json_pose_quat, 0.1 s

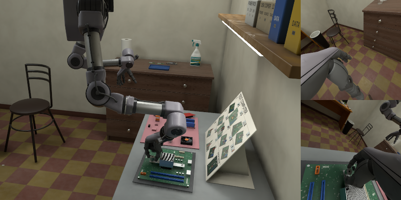R 293 -398 51, 0 0 -100, -58 81 0, 12, tips 15 27 124, 22 66 126, 5 43 74, -11 40 66, -27 38 60. L 219 359 139, 39 3 -92, 69 -67 27, 96, tips 15 12 123, 26 -105 124, 5 -106 125, -16 -106 122, -40 -102 103. Base. Camera 143 -1356 713, 12 92 -38, 99 -11 4
{"right": {"position": [0.293, -0.398, 0.051], "rotation": [0.001, -0.307, 0.952, 0.001], "gripper": 0.012, "thumb": [0.015, 0.027, 0.124], "index": [0.022, 0.066, 0.126], "middle": [0.005, 0.043, 0.074], "ring": [-0.011, 0.040, 0.066], "little": [-0.027, 0.038, 0.060]}, "left": {"position": [0.219, 0.359, 0.139], "rotation": [0.068, 0.895, 0.401, 0.185], "gripper": 0.096, "thumb": [0.015, 0.012, 0.123], "index": [0.026, -0.105, 0.124], "middle": [0.005, -0.106, 0.125], "ring": [-0.016, -0.106, 0.122], "little": [-0.040, -0.102, 0.103]}, "base": [0.000, 0.000, 0.000]}

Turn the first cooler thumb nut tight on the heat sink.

{"right": {"position": [0.293, -0.398, 0.052], "rotation": [0.001, -0.304, 0.953, 0.001], "gripper": 0.007, "thumb": [0.015, 0.031, 0.124], "index": [0.022, 0.061, 0.126], "little": [-0.027, 0.038, 0.059]}}
